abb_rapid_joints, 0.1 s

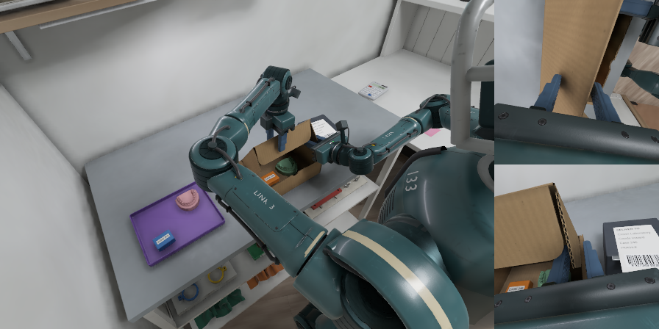R joints 62 38 -96 124 -15 -87 94, 493 -102 117, 96 2 -29, 2 -100 3, 22. L joints 96 14 -92 77 96 -92 -28, 503 28 170, -2 1 -100, -100 1 2, 48. Torso joints 427. Base. Camera 43 389 717, 59 -32 -74, -55 -83 -7
T_ROB_R: MoveAbsJ [61.6,37.6,-95.9,124.4,-15.2,-87.1,93.5], vmax, fine, tool0;
T_ROB_R: g_MoveTo 22.0;
T_ROB_L: MoveAbsJ [95.7,14.1,-92.0,77.4,96.2,-91.6,-27.5], vmax, fine, tool0;
T_ROB_L: g_MoveTo 48.1;
Set_torso [427.2];
Set_base [0.0,0.0,0.0];

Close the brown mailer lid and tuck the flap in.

T_ROB_R: MoveAbsJ [61.6,37.6,-95.9,124.4,-15.1,-87.1,93.5], vmax, fine, tool0;
T_ROB_L: MoveAbsJ [95.6,14.1,-92.0,77.3,96.2,-91.6,-27.7], vmax, fine, tool0;
T_ROB_L: g_MoveTo 47.2;
